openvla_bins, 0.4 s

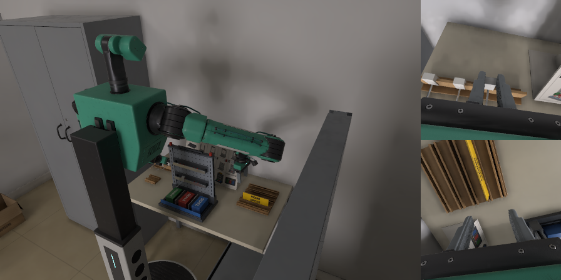R 186 218 1607, 8 86 50, -59 45 -67, 59. L -305 149 1989, 40 19 90, 88 20 -44, 19. Base. Camera 1149, -4 -88 -48

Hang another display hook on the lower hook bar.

128 128 128 128 128 128 137 127 125 122 128 128 128 0 128 128 128
